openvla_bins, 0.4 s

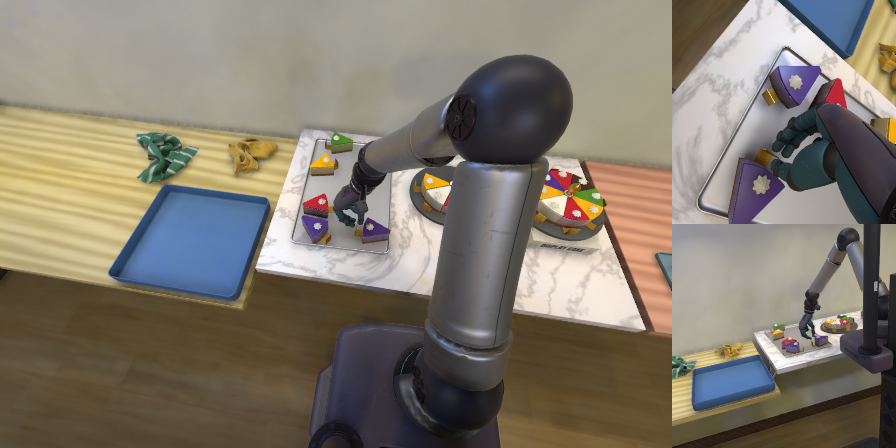R 56 -7 799, 36 57 74, -90 2 43, 7, tips 15 36 124, 23 58 125, 6 58 126, -10 40 66, -22 40 59. Base. Camera 739, 0 -53 -85

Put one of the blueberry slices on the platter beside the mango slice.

127 138 145 128 128 128 19 128 128 128 128 128 128 128 128 128 128 128 128 128 128 128 128 128 128
